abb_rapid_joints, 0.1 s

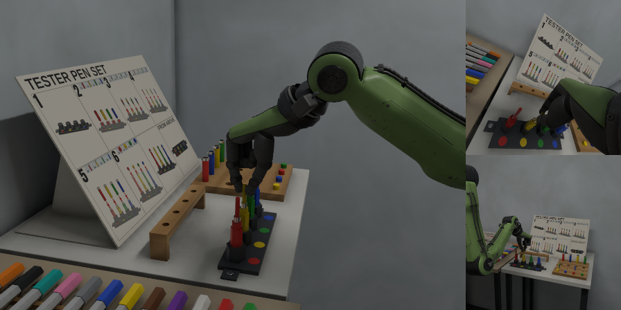R joints -4 11 127 -82 19, 449 -214 958, 8 1 -100, 97 -23 7, 0, tips 15 39 124, 16 57 126, 7 44 65, -10 42 58. Torso joints 812. Camera 269 366 1208, 31 -90 -31, -94 -34 3
MoveAbsJ [-4.4,10.8,126.8,-82.3,18.9], vmax, fine, tool0;
g_MoveTo 0.0;
Set_thumb [15.0,39.0,124.4];
Set_index [16.2,56.9,125.8];
Set_middle [6.7,43.7,64.8];
Set_ring [-9.9,41.7,57.7];
Set_torso [811.8];

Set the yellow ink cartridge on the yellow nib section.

MoveAbsJ [-4.4,10.8,127.0,-82.3,18.9], vmax, fine, tool0;
g_MoveTo 0.5;
Set_thumb [15.0,36.5,124.4];
Set_index [15.6,58.9,125.8];
Set_middle [6.7,43.7,64.6];
Set_ring [-9.9,41.5,58.1];
